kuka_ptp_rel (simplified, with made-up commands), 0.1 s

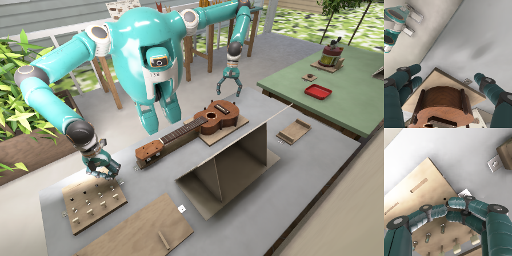R joints 64 74 -65 83 88 -75 -38, 489 -424 36, 0 0 -100, 49 87 0, 0, tips 0 -10 129, 12 9 131, -12 4 129. L joints 58 98 -72 134 -102 47 94, 332 306 59, 18 -21 -96, 77 64 0, 89, tips 0 54 145, 12 -53 147, -12 -53 147. Torso joints 478. Base. Camera 1004 -347 646, -63 37 -68, 54 84 -3

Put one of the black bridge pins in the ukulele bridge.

R: PTP_REL {A1 1.18, A2 -0.07, A3 0.39, A4 2.94, A5 -0.27, A6 -1.48, A7 1.40}
R: GRIP(0.2)
L: GRIP(89.3)
